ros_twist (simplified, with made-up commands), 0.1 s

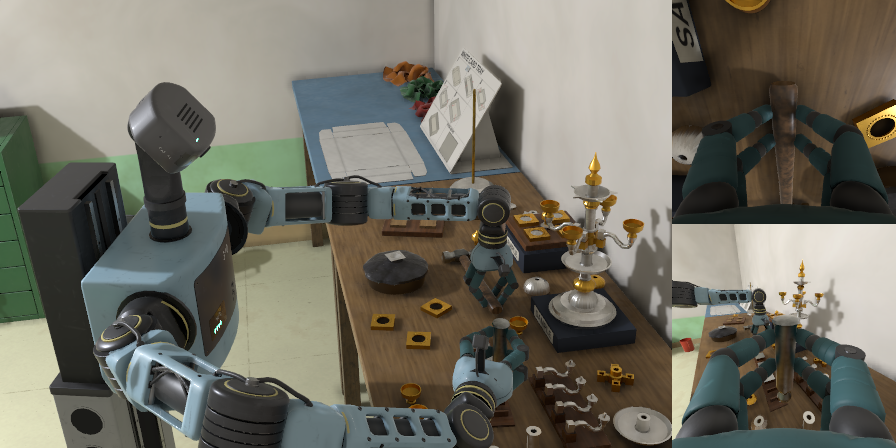R 576 -64 234, 26 97 0, 97 -26 2, 15, tips 18 -14 131, 19 17 130, -19 16 131, -19 -14 130. L 579 418 22, -1 3 -100, -96 -27 1, 19, tips 19 17 130, 19 -18 130, -19 -16 130, -19 18 130. Base. Camera 522 -1107 967, -16 88 -45, 99 14 -6

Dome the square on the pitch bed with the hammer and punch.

right_twist: {linear: {x: 0.000, y: 0.000, z: 0.000}, angular: {x: 0.00, y: 0.00, z: 0.00}}
right_gripper: {position: 0.000}
right_thumb: {thumb_x: 0.000, thumb_y: 0.000, thumb_z: 0.000}
right_index: {index_x: 0.000, index_y: 0.000, index_z: 0.000}
right_middle: {middle_x: 0.000, middle_y: 0.000, middle_z: 0.000}
right_ring: {ring_x: 0.000, ring_y: 0.000, ring_z: 0.000}
left_twist: {linear: {x: -0.003, y: -0.002, z: -0.020}, angular: {x: 0.00, y: 0.00, z: 0.00}}
left_gripper: {position: 0.004}
left_thumb: {thumb_x: 0.000, thumb_y: 0.000, thumb_z: 0.000}
left_index: {index_x: 0.000, index_y: 0.000, index_z: 0.000}
left_middle: {middle_x: 0.000, middle_y: 0.000, middle_z: 0.000}
left_ring: {ring_x: 0.000, ring_y: 0.000, ring_z: 0.000}
cmd_vel: {linear: {x: 0.000, y: 0.000}, angular: {z: 0.00}}
